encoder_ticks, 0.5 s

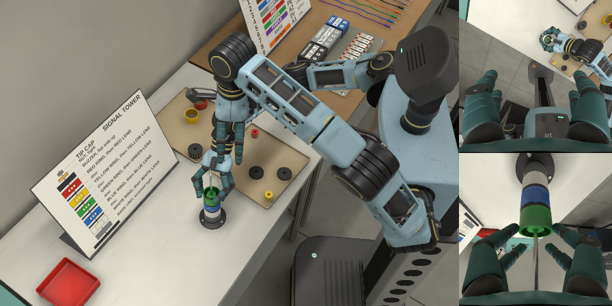R joints 58 24 -61 89 -107 64 69, 535 42 152, 18 62 -76, -96 28 0, 49, tips 19 -32 131, 19 33 131, -19 24 130, -19 -24 130. L joints 151 6 -134 55 -26 106 -57, 469 100 515, 0 0 -100, 0 -100 0, 112, tips 19 66 131, 19 -66 131, -19 -66 131, -19 66 131. Torso joints 709. Base. Camera 421 740 1331, 5 -58 -81, -100 -9 0
2703,2319,1358,3065,834,2782,2834,49,19,-32,131,19,33,131,-19,24,130,-19,-24,130,3766,2120,526,2674,1756,3256,1402,112,19,66,131,19,-66,131,-19,-66,131,-19,66,131,709,0,0,2048

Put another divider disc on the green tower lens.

2637,2485,1402,3184,935,2800,2706,60,19,-38,131,19,38,131,-19,37,131,-19,-37,131,3767,2120,526,2675,1756,3256,1402,112,19,66,131,19,-66,131,-19,-66,131,-19,66,131,709,0,0,2048
